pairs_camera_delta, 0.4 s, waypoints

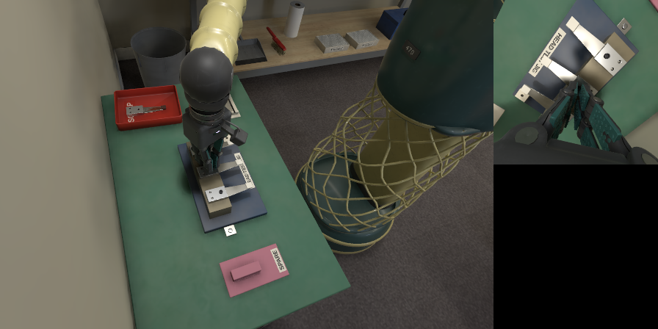R -90 -12 649, -11 57 82, -71 53 -47, 7. Camera 605, 11 -57 -81

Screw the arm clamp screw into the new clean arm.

position x=+14 y=-1 z=+4 rotation rx=-5.2 ry=+26.3 rz=+37.4 grip=-1
